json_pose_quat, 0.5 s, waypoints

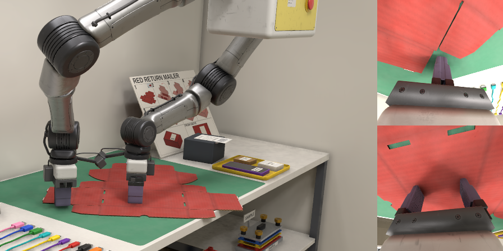R 259 171 15, 0 0 -100, 59 -80 0, 80. L 352 356 18, 0 0 -100, -79 61 0, 0. Camera -702 1506 546, 51 -84 -20, -85 -53 7
{"right": {"position": [0.259, 0.171, 0.015], "rotation": [0.000, 0.950, 0.313, 0.001], "gripper": 0.080}, "left": {"position": [0.352, 0.356, 0.018], "rotation": [0.001, 0.439, -0.899, 0.001], "gripper": 0.000}}

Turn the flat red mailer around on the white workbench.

{"right": {"position": [0.257, 0.167, 0.012], "rotation": [0.000, 0.940, 0.342, 0.000]}, "left": {"position": [0.332, 0.355, 0.010], "rotation": [-0.001, 0.470, -0.883, 0.001]}}
